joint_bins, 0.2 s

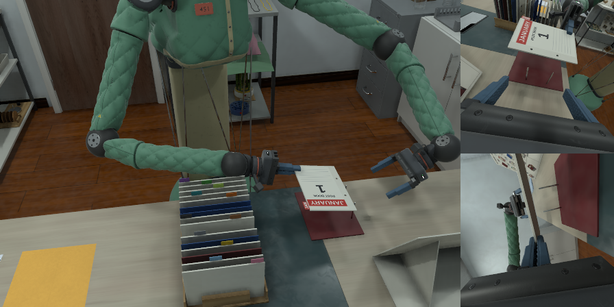R joints 25 32 -51 105 92 -24 35, 701 60 134, 34 93 -16, -3 -16 -99, 3. L joints 58 44 -71 66 129 -79 82, 856 283 127, -23 -81 -54, -96 27 0, 110. Torso joints 779. Base. Camera 1575 -504 1012, -74 28 -62, 38 92 -3

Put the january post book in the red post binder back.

127 123 126 121 133 131 119 0 128 128 128 128 128 128 128 255 128 128 128 128
